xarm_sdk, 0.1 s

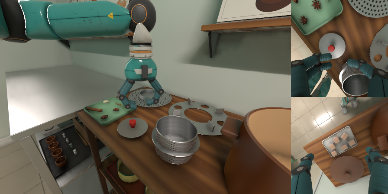R 369 -393 200, 0 0 -100, 43 90 0, 126, tips 0 -75 146, 12 74 147, -12 74 147. L 404 283 88, -1 0 -100, 85 -53 -1, 33, tips 0 26 130, 12 -25 131, -12 -25 131. Base. Head 42 25. Camera 177 62 269, 67 60 -42, 67 -74 0
right.set_servo_cartesian([368.8, -393.0, 200.0, -179.9, -0.2, 154.3])
right.set_gripper_position(850)
right.move_thumb(0.0, -74.9, 145.6)
right.move_index(11.5, 73.7, 146.7)
right.move_middle(-11.5, 73.7, 146.7)
left.set_servo_cartesian([404.4, 283.0, 88.3, -179.5, 0.3, 58.0])
left.set_gripper_position(224)
left.move_thumb(0.0, 25.8, 129.5)
left.move_index(11.5, -24.7, 130.8)
left.move_middle(-11.5, -24.5, 131.1)
base.move(0.0, 0.0, 0.0)
head.move(41.9, 25.1)

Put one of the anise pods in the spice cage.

right.set_servo_cartesian([368.9, -393.2, 199.8, -179.8, -0.2, 154.3])
right.move_index(11.5, 73.6, 146.8)
right.move_middle(-11.5, 73.6, 146.8)
left.set_servo_cartesian([406.0, 345.5, 70.2, -179.0, 0.1, 64.5])
left.set_gripper_position(222)
left.move_thumb(0.0, 25.6, 129.9)
left.move_index(11.5, -24.4, 130.7)
left.move_middle(-11.5, -24.7, 131.1)
base.move(0.0, -0.1, 0.0)
